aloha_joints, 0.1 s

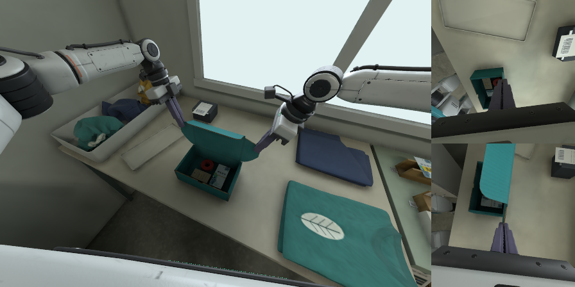R joints 104 39 -108 101 105 -61 -14, 484 -102 184, 8 30 -95, 95 -31 -2, 2. L joints 96 29 -104 54 119 -84 -84, 580 199 186, -12 -29 -95, 96 -28 -3, 2. Torso joints 387. Base. Head 7 49. Camera 148 9 573, 66 8 -75, 12 -99 0
[1.679, 0.511, -1.813, 0.950, 2.073, -1.468, -1.466, 0.02, 1.814, 0.687, -1.893, 1.766, 1.825, -1.072, -0.249, 0.02, 0.387, 0.000, 0.000, 0.000, 0.116, 0.849]

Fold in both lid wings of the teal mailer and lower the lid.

[1.680, 0.498, -1.809, 0.940, 2.070, -1.467, -1.462, 0.00, 1.809, 0.698, -1.886, 1.745, 1.835, -1.083, -0.296, 0.00, 0.387, 0.000, 0.000, 0.000, 0.117, 0.847]
